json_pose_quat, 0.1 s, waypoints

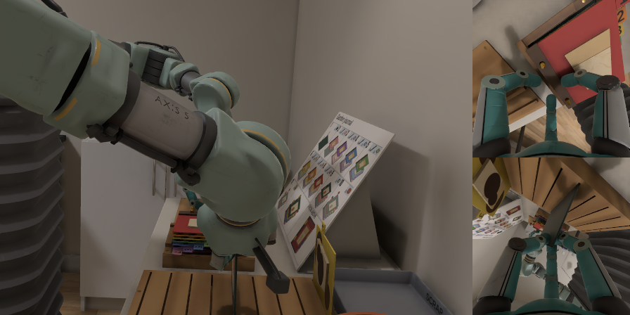R 500 -248 926, 8 79 -60, -100 8 -3, 0, tips 0 -9 146, 6 4 145, -5 4 145. L 497 88 869, 2 -13 -99, -10 -99 13, 35, tips 0 26 132, 22 -13 133, -21 -12 133. Base. Camera 414 -905 1168, 12 98 -18, 99 -11 6
{"right": {"position": [0.500, -0.248, 0.926], "rotation": [0.336, -0.612, 0.654, 0.291], "gripper": 0.000, "thumb": [0.000, -0.009, 0.146], "index": [0.006, 0.004, 0.145], "middle": [-0.005, 0.004, 0.145]}, "left": {"position": [0.497, 0.088, 0.869], "rotation": [0.065, 0.996, -0.051, 0.015], "gripper": 0.035, "thumb": [0.000, 0.026, 0.132], "index": [0.022, -0.013, 0.133], "middle": [-0.021, -0.012, 0.133]}, "base": [0.000, 0.000, 0.000]}

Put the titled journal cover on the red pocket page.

{"right": {"position": [0.500, -0.248, 0.948], "gripper": 0.023, "thumb": [0.000, 0.013, 0.132], "index": [-0.019, -0.012, 0.124], "middle": [0.019, -0.012, 0.124]}, "left": {"position": [0.498, 0.090, 0.893], "rotation": [0.065, 0.997, -0.049, 0.010], "gripper": 0.036, "thumb": [0.000, 0.026, 0.133], "index": [0.023, -0.013, 0.133], "middle": [-0.022, -0.012, 0.133]}, "base": [0.000, 0.000, 0.001]}
